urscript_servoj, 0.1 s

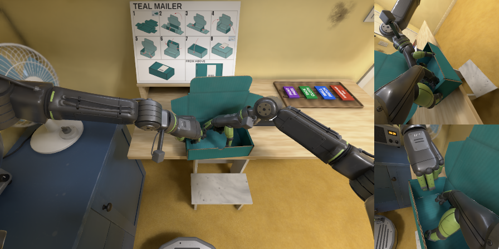R joints 50 42 -57 95 87 -61 -8, 467 -102 892, -26 22 -94, 62 79 1, 80, tips 15 -1 124, 24 95 125, 6 95 126, -10 40 66, -21 39 59. L joints 94 30 -114 109 63 -30 3, 459 -4 915, 33 2 -94, -8 100 -1, 12, tips 14 -32 124, 23 -60 125, 6 -59 123, -10 -43 56, -22 -41 51. Torso joints 442. Base. Head 0 49. Camera 102 -1 1409, 66 0 -75, 0 -100 0
servoj([0.8759, 0.7409, -0.9960, 1.6576, 1.5142, -1.0623, -0.1372]) # right
rq_move(41) # right
set_thumb([0.015, -0.001, 0.124]) # right
set_index([0.024, 0.095, 0.125]) # right
set_middle([0.006, 0.095, 0.126]) # right
set_ring([-0.010, 0.040, 0.066]) # right
set_little([-0.021, 0.039, 0.059]) # right
servoj([1.6424, 0.5185, -1.9826, 1.8938, 1.1036, -0.5271, 0.0542]) # left
rq_move(223) # left
set_thumb([0.014, -0.032, 0.124]) # left
set_index([0.023, -0.060, 0.125]) # left
set_middle([0.006, -0.059, 0.123]) # left
set_ring([-0.010, -0.043, 0.056]) # left
set_little([-0.022, -0.041, 0.051]) # left
set_torso([0.442])
set_base([0.000, 0.000, 0.0000])
set_head([0.0018, 0.8496])

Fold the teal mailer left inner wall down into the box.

servoj([0.8493, 0.7414, -0.9852, 1.6694, 1.4978, -1.0207, 0.0047]) # right
set_thumb([0.015, 0.000, 0.124]) # right
set_index([0.024, 0.094, 0.126]) # right
set_middle([0.006, 0.095, 0.125]) # right
servoj([1.6437, 0.5156, -1.9837, 1.8928, 1.1057, -0.5306, 0.0530]) # left
rq_move(254) # left
set_thumb([0.014, -0.059, 0.113]) # left
set_index([0.021, -0.046, 0.120]) # left
set_middle([0.006, -0.050, 0.119]) # left
set_little([-0.021, -0.041, 0.052]) # left
set_base([0.000, 0.000, 0.0001])
